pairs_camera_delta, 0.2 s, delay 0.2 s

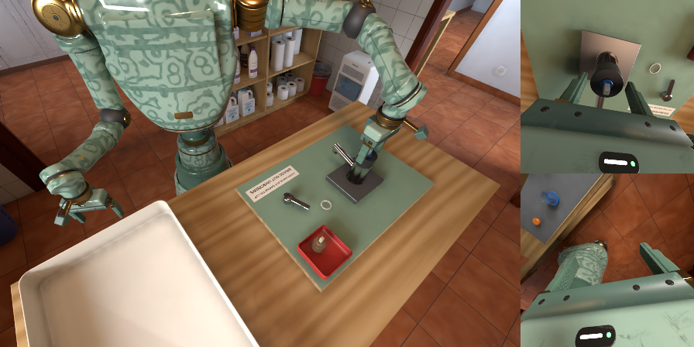R -527 142 791, -3 63 78, -99 11 -13, 110. L 329 -60 720, -3 62 78, -80 45 -39, 69. Base. Camera 1505, 3 -63 -78

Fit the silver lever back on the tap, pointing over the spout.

R: position x=+0 y=+0 z=+0 | L: position x=-8 y=-31 z=-44 rotation rx=-0.2 ry=+6.3 rz=+7.9
